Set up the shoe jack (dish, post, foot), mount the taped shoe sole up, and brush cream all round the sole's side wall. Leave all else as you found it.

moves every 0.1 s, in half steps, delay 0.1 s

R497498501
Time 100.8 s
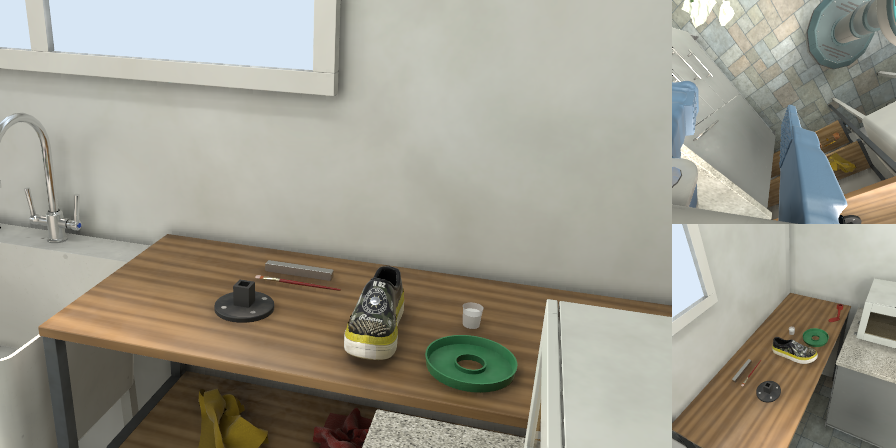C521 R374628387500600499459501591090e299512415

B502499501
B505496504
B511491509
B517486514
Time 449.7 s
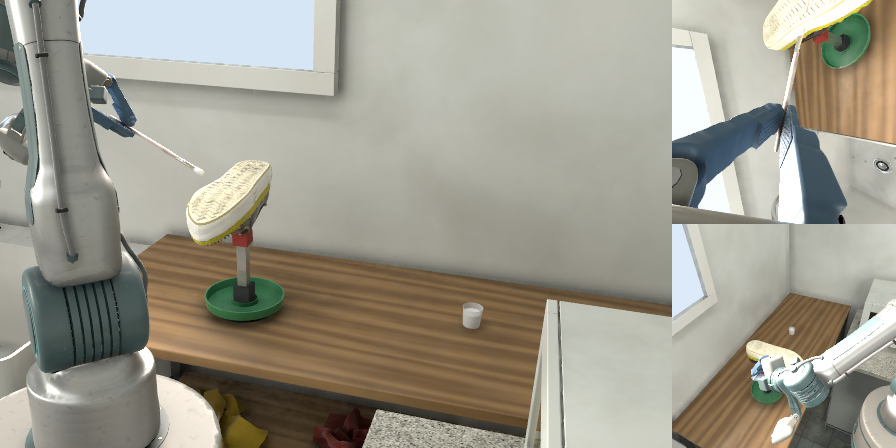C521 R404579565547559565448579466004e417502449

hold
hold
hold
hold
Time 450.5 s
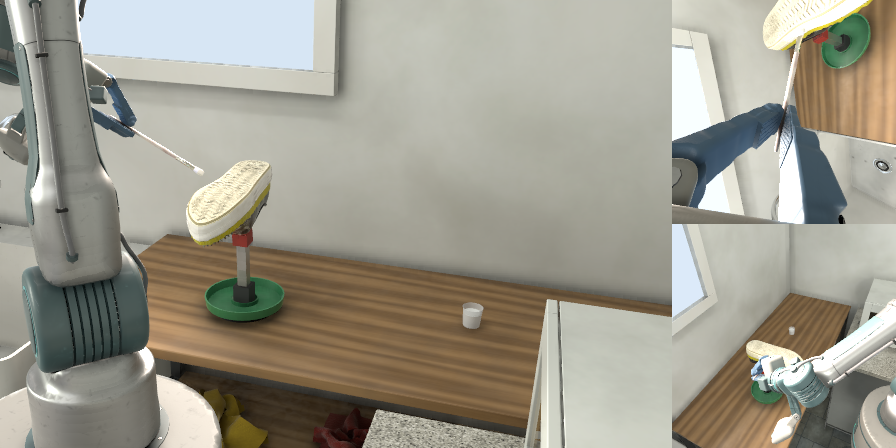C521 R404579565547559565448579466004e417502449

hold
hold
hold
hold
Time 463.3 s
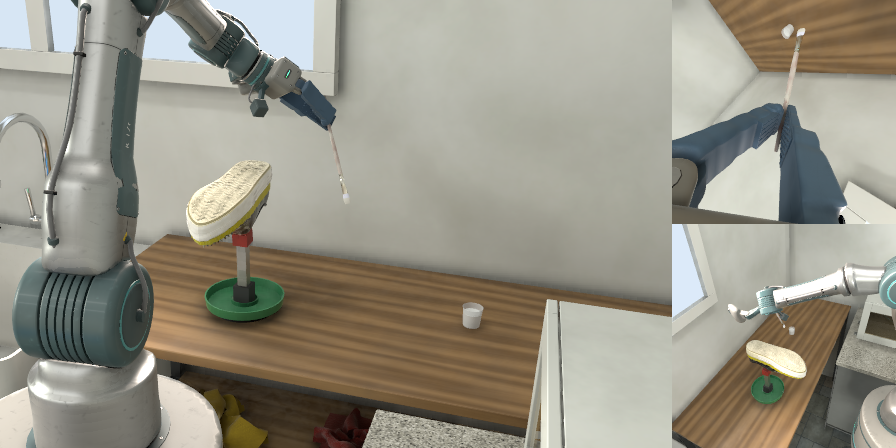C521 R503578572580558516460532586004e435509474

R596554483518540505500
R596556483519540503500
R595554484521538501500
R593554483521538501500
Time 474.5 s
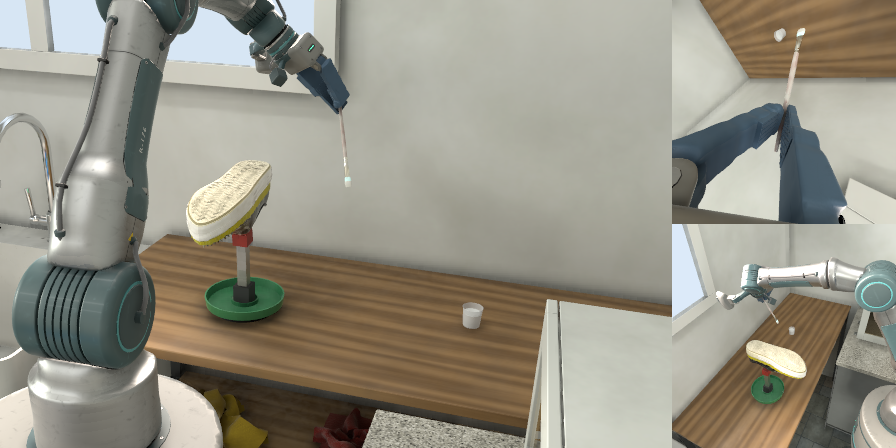C521 R500568585569571515445538574004e438514483

R410440526481460507500
R406444526481460507500
R401452525480460509500
R397466525479460508500
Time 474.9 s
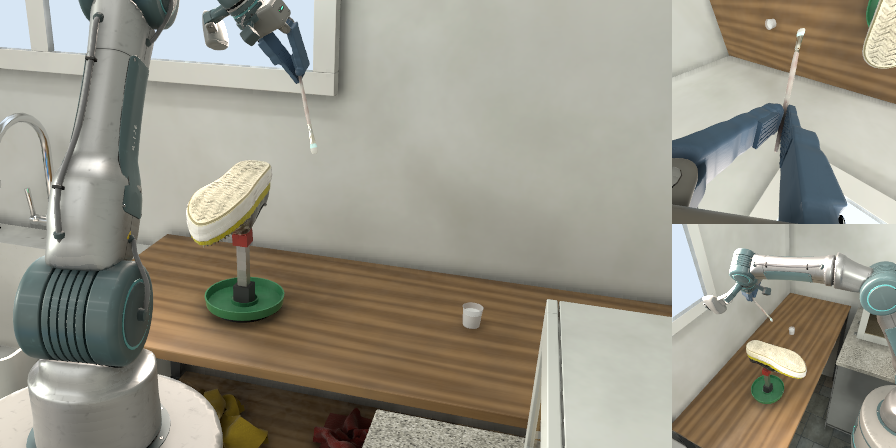C521 R480555591559577524424544548004e432513481

R395480524479460508500
R392498521479460508500
R392514517481462507500
R394532514483464508500
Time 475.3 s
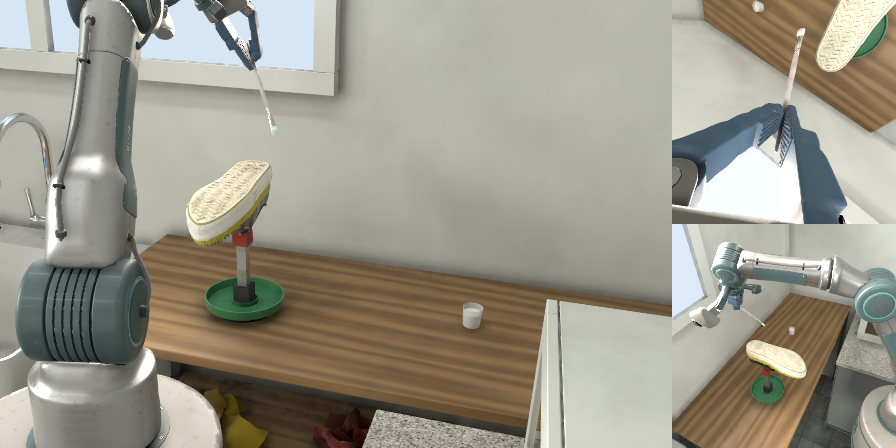C521 R456553596548584527412545515004e427515485

R399544510483468508500
R405552508487474506500
R408554508491480504500
R413560502493486503500
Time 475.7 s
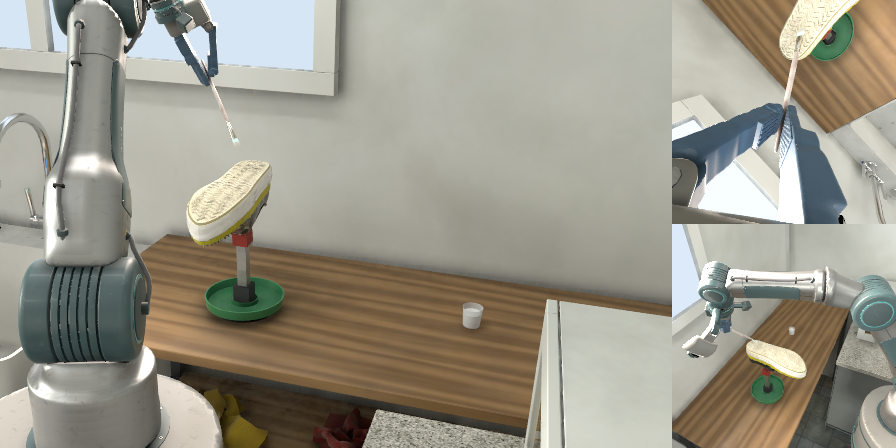C521 R434563599538588526410542490004e421517488

R428564494496492502500
R462554485498496503500
R492538479
R508518484
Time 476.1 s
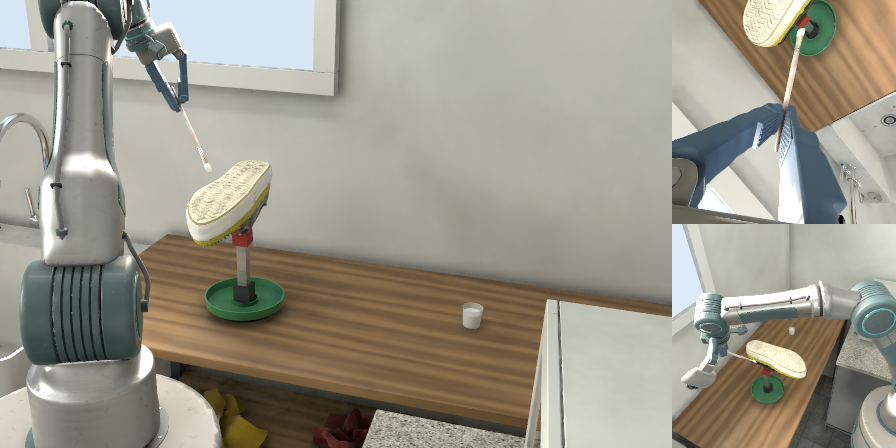C521 R421576598536590526410541483004e416517489

hold
hold
hold
R500496496
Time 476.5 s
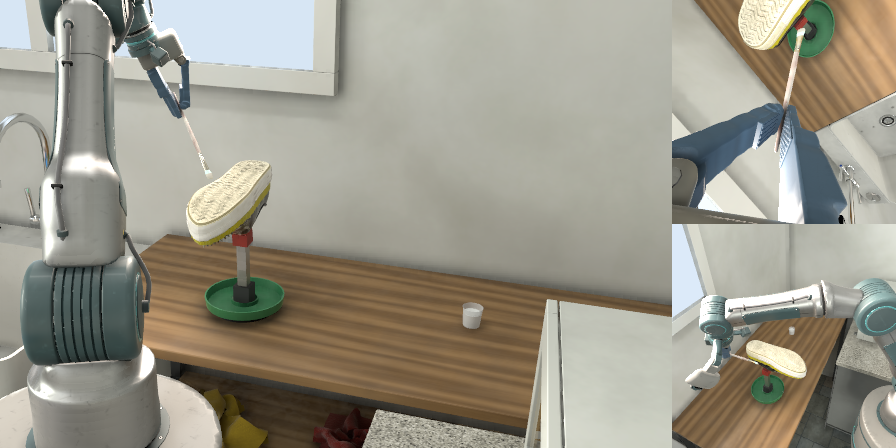C521 R422578597535590526410540483004e417516487

R502496494
hold
hold
hold
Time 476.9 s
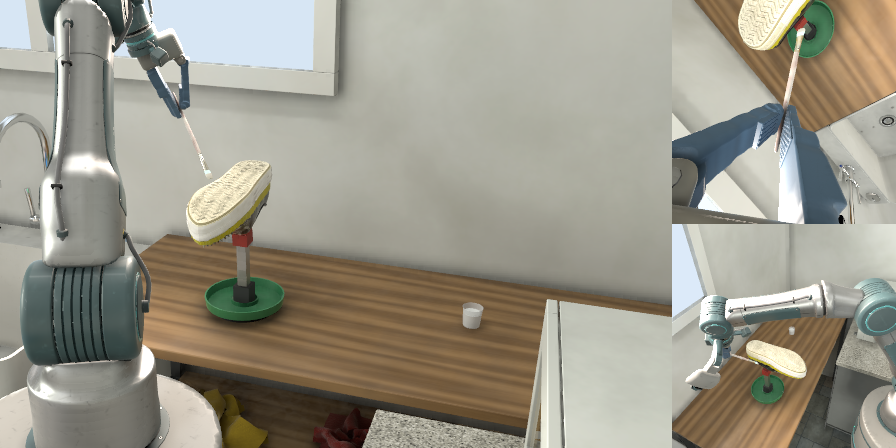C521 R422578597535590526410540483004e417516487

hold
hold
hold
hold
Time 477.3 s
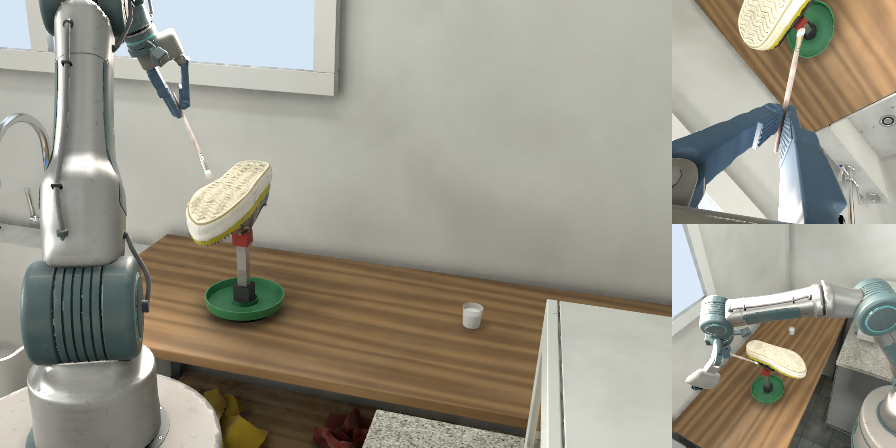C521 R422578597535590526410540483004e417516487

hold
hold
hold
hold
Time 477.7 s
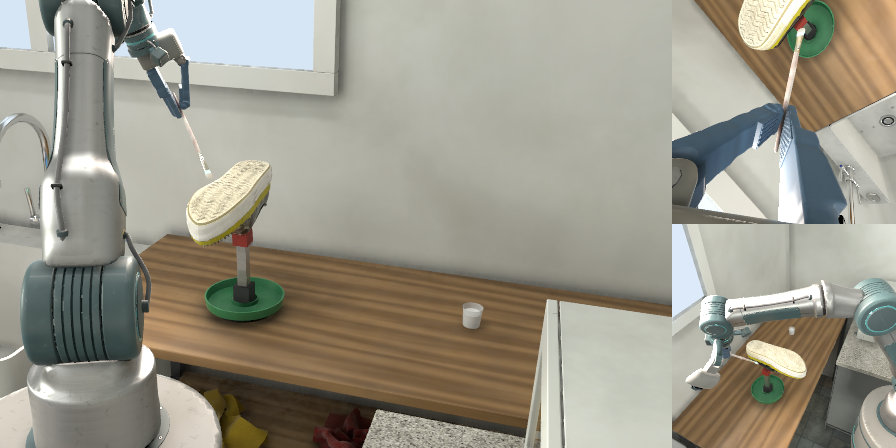C521 R422578597535590526410540483004e417516487

hold
hold
hold
hold
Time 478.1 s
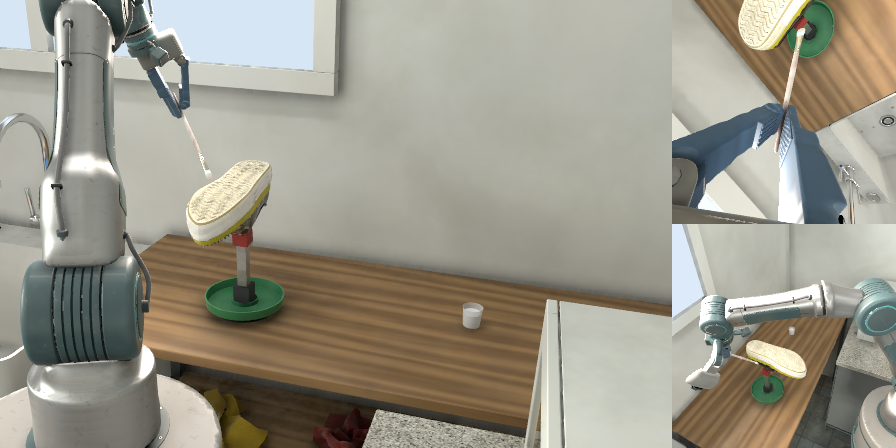C521 R422578597535590526410540483004e417516487

hold
hold
hold
hold
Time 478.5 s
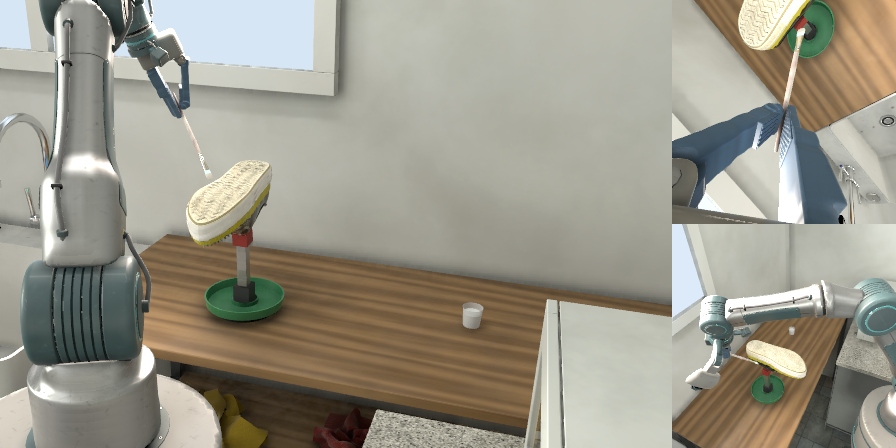C521 R422578597535590526410540483004e417516487

hold
hold
hold
hold
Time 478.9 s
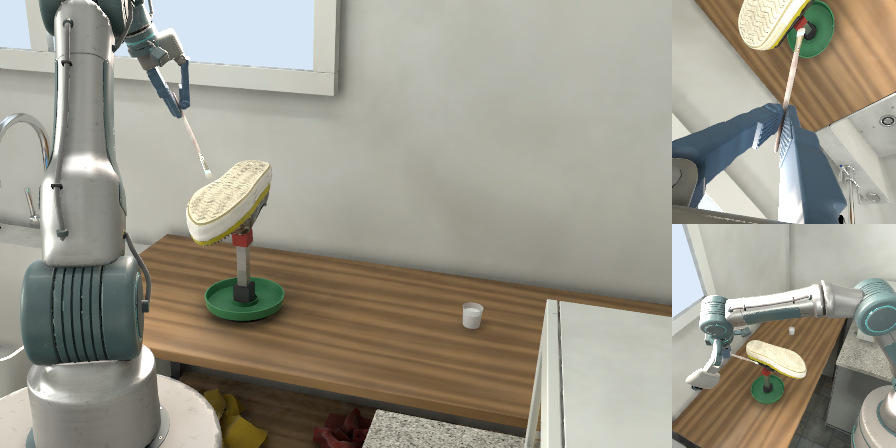C521 R422578597535590526410540483004e417516487

hold
hold
hold
hold
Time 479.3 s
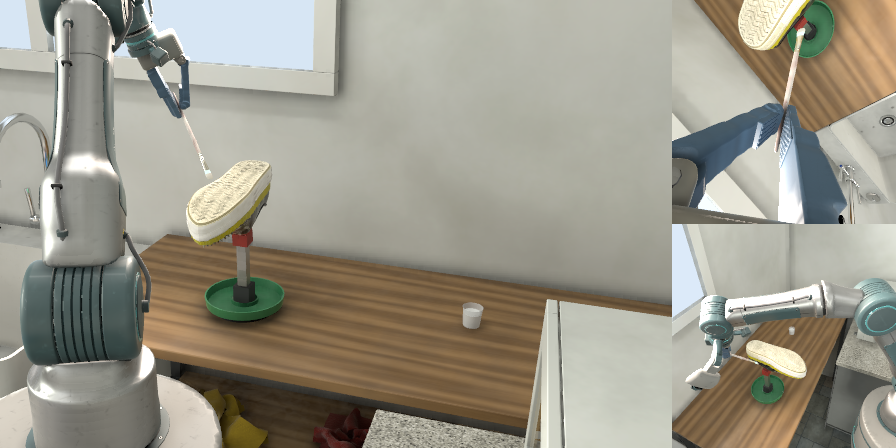C521 R422578597535590526410540483004e417516487

hold
hold
hold
hold
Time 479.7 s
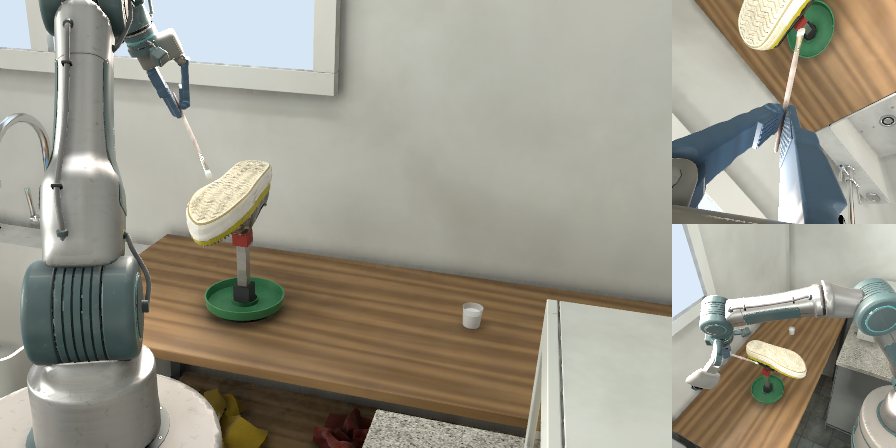C521 R422578597535590526410540483004e417516487

hold
hold
hold
hold
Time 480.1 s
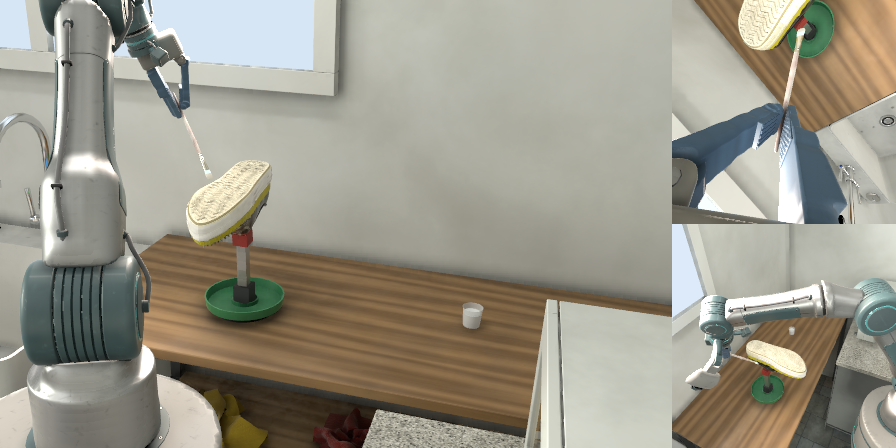C521 R422578597535590526410540483004e417516487

hold
hold
hold
hold
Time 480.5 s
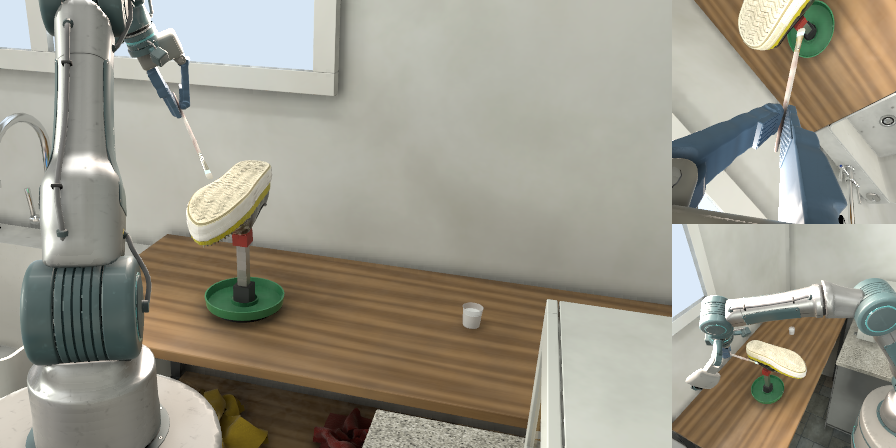C521 R422578597535590526410540483004e417516487

hold
hold
hold
hold
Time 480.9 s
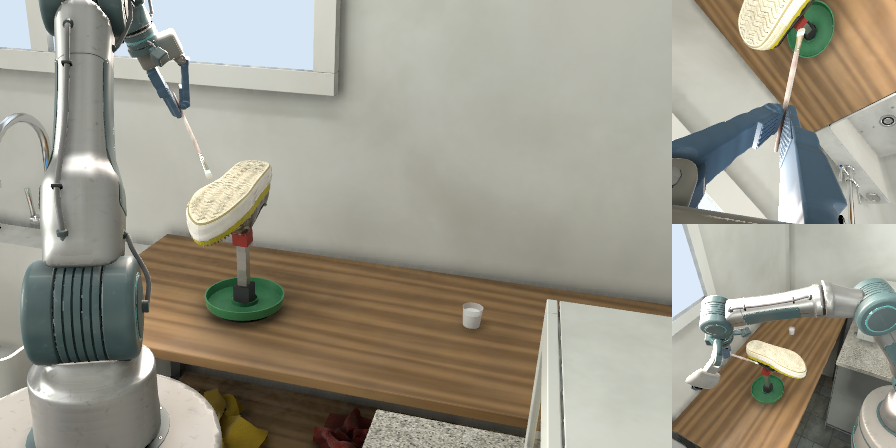C521 R422578597535590526410540483004e417516487

hold
hold
hold
hold
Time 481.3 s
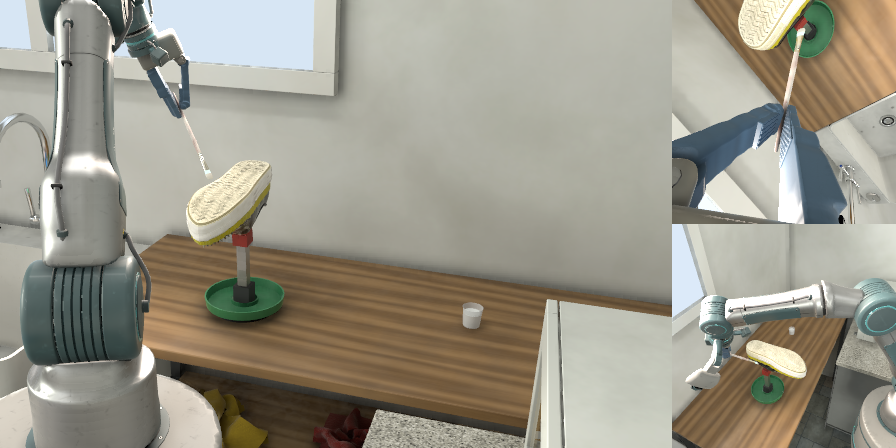C521 R422578597535590526410540483004e417516487

hold
hold
hold
hold
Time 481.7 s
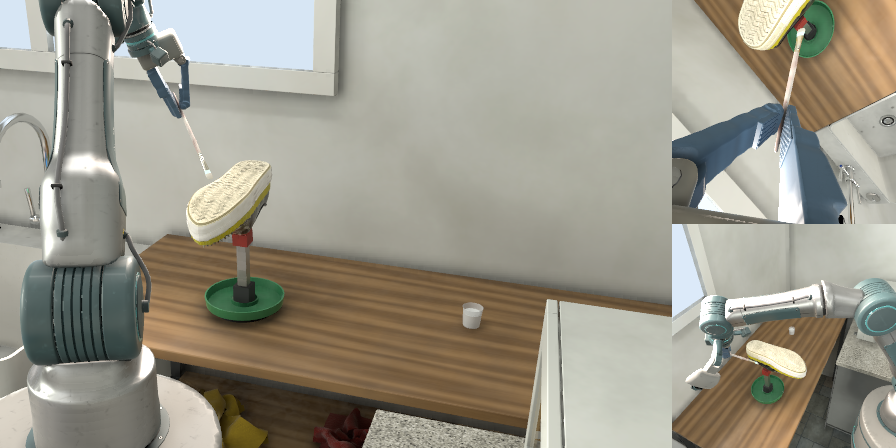C521 R422578597535590526410540483004e417516487

hold
hold
hold
hold
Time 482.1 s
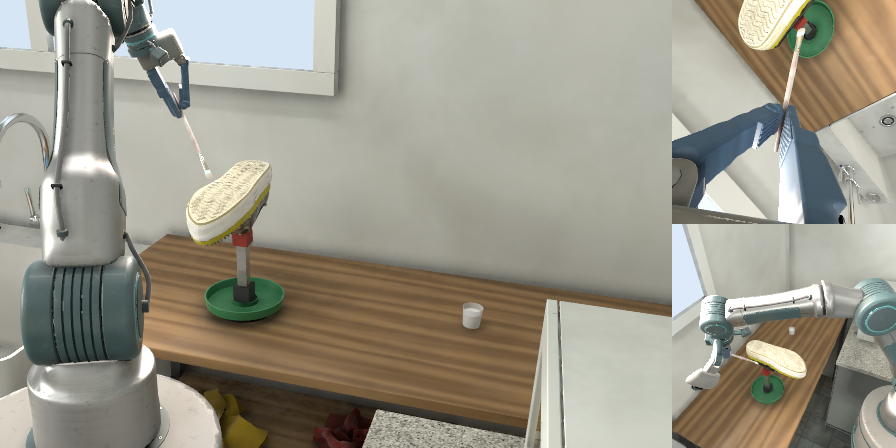C521 R422578597535590526410540483004e417516487

hold
hold
hold
hold
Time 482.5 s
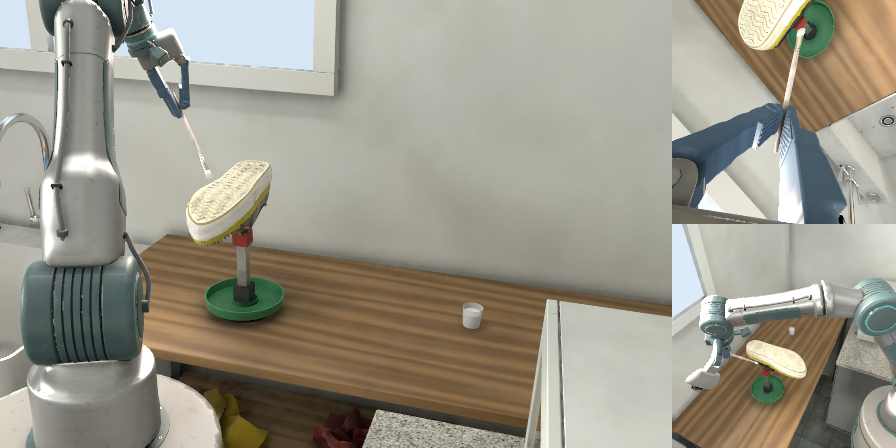C521 R422578597535590526410540483004e417516487

hold
hold
hold
hold
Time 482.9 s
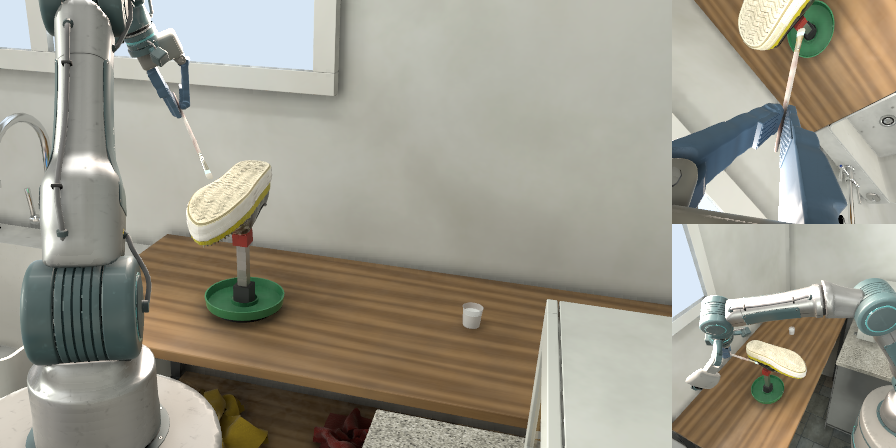C521 R422578597535590526410540483004e417516487

hold
hold
hold
hold
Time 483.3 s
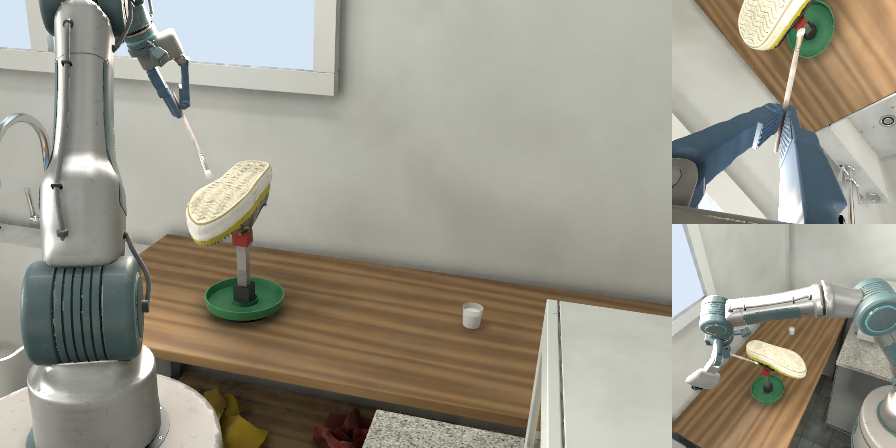C521 R422578597535590526410540483004e417516487

hold
hold
hold
hold
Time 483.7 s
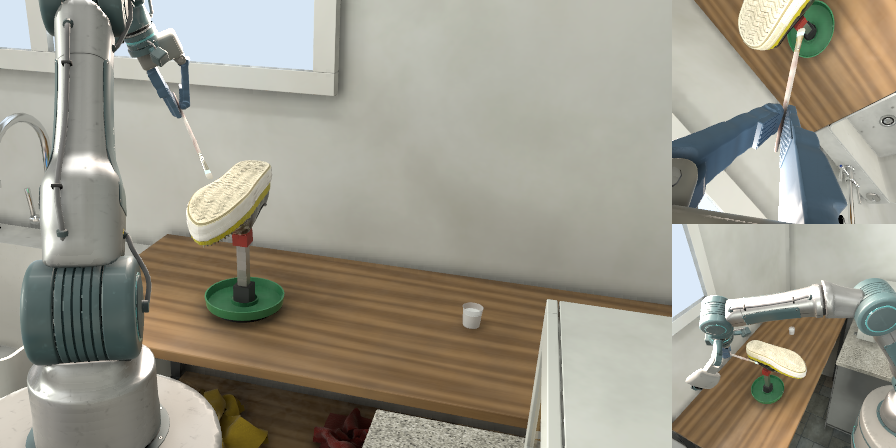C521 R422578597535590526410540483004e417516487

hold
hold
hold
hold
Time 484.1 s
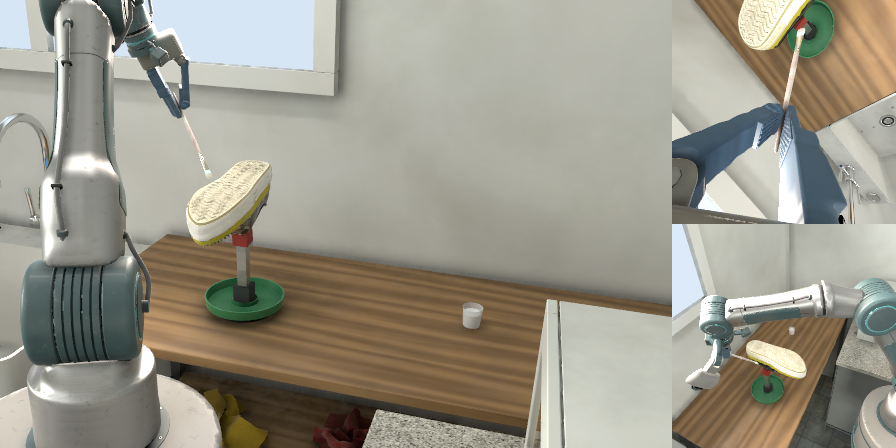C521 R422578597535590526410540483004e417516487

hold
hold
hold
hold
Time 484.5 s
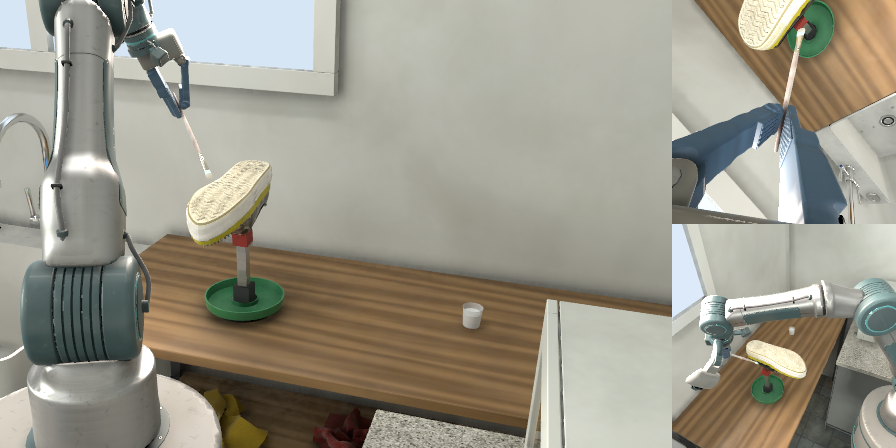C521 R422578597535590526410540483004e417516487

hold
hold
hold
hold
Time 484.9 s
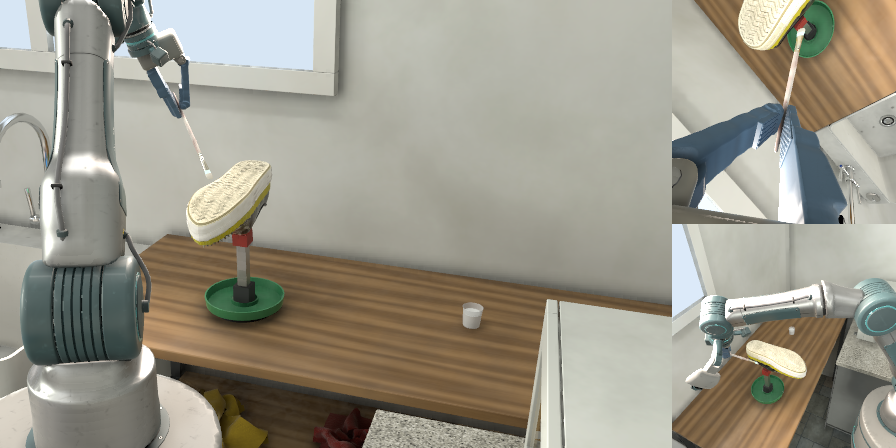C521 R422578597535590526410540483004e417516487

hold
hold
hold
hold
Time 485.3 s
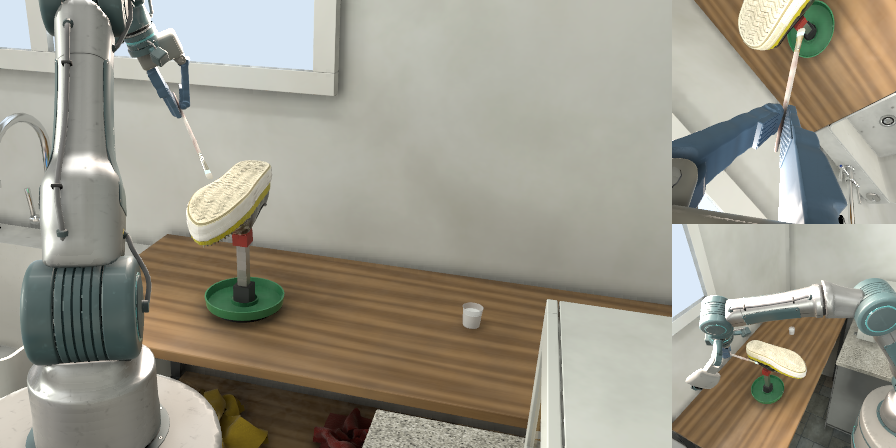C521 R422578597535590526410540483004e417516487

hold
hold
hold
hold
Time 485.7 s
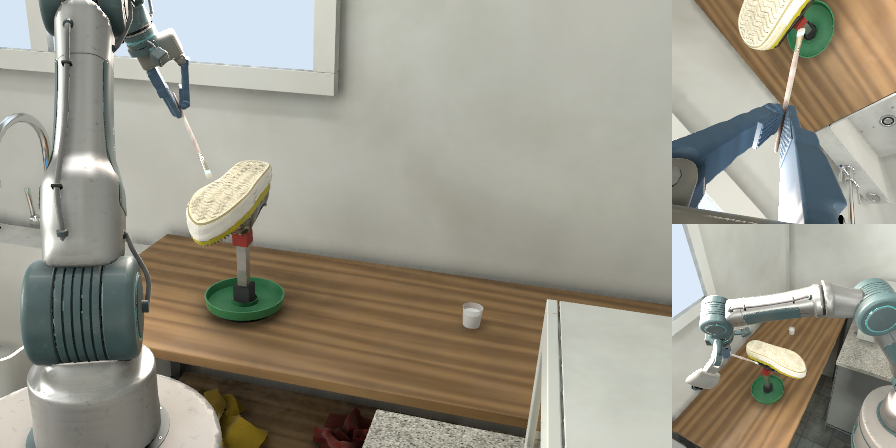C521 R422578597535590526410540483004e417516487

hold
hold
hold
hold
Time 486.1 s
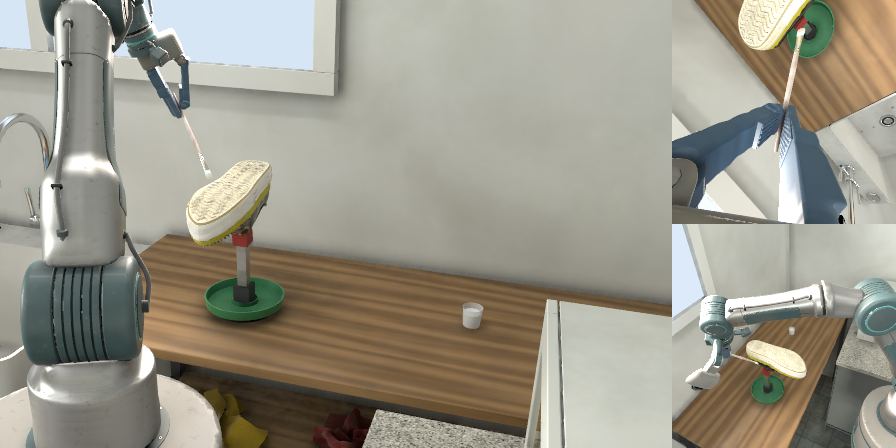C521 R422578597535590526410540483004e417516487

hold
hold
hold
hold
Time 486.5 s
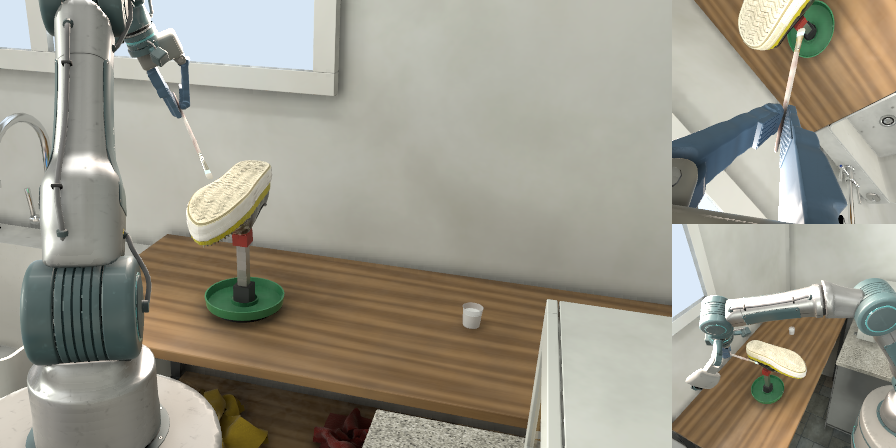C521 R422578597535590526410540483004e417516487

hold
hold
hold
hold
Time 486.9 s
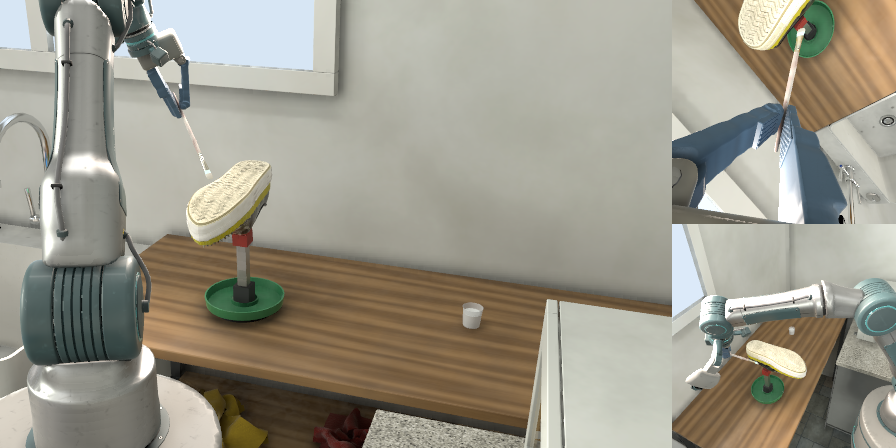C521 R422578597535590526410540483004e417516487

hold
hold
hold
hold
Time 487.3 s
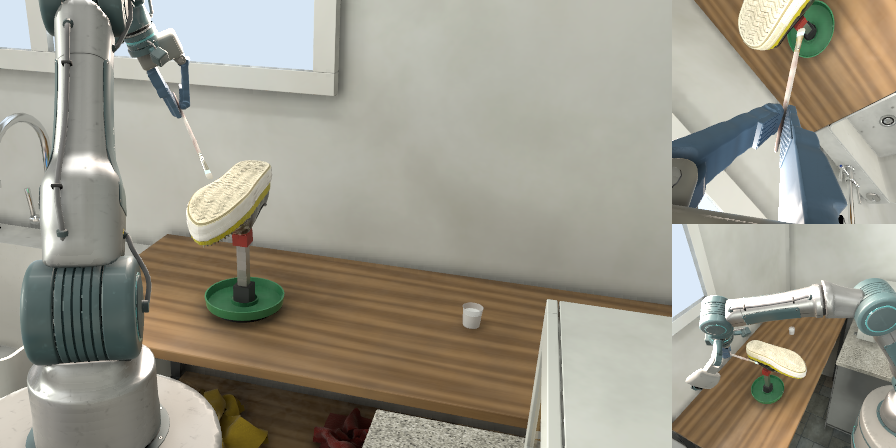C521 R422578597535590526410540483004e417516487

hold
hold
hold
hold
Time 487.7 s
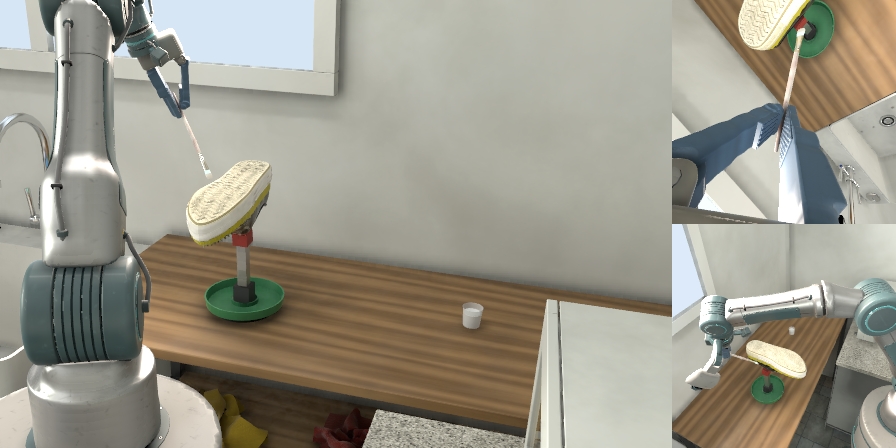C521 R422578597535590526410540483004e417516487

hold
hold
hold
hold
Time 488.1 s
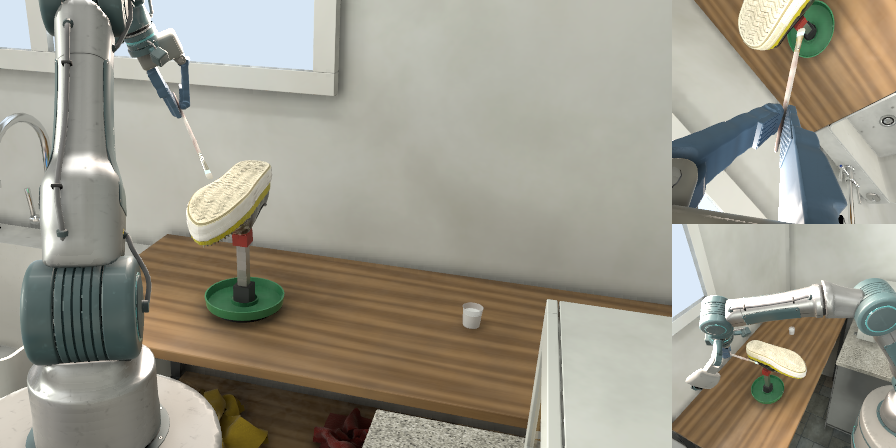C521 R422578597535590526410540483004e417516487

hold
hold
hold
hold
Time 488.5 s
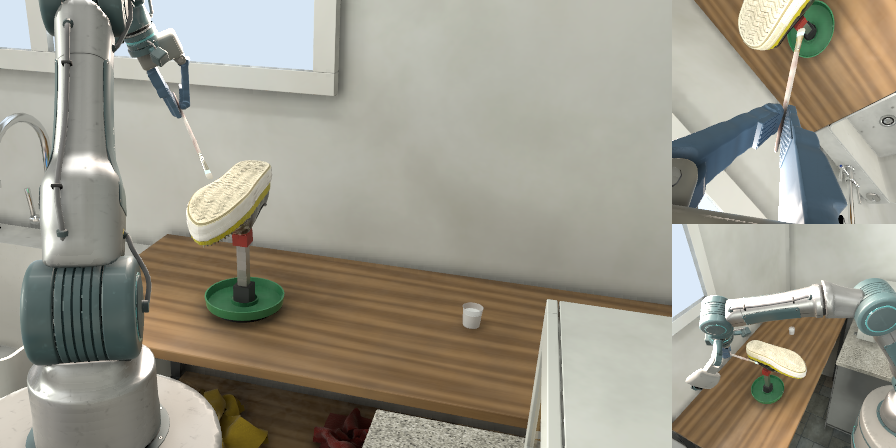C521 R422578597535590526410540483004e417516487

hold
hold
R508500495501502498500
R516502494
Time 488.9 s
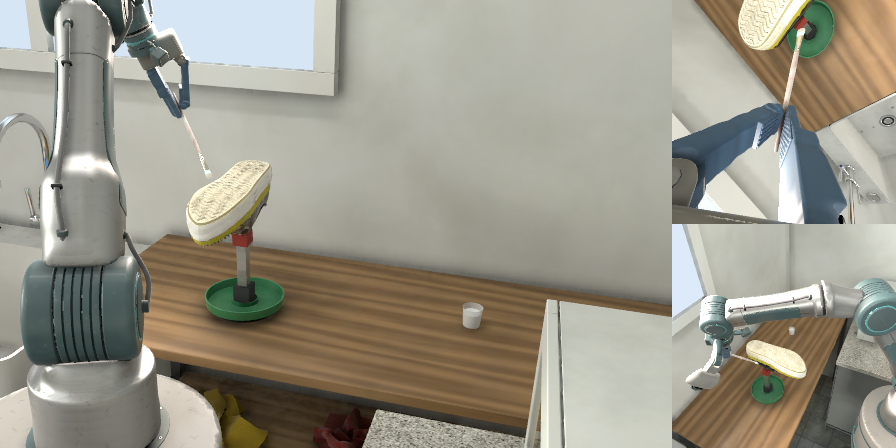C521 R422578597536590526410541484004e417516487

R524502489503502499500
R526500486
R522496483
R519494486
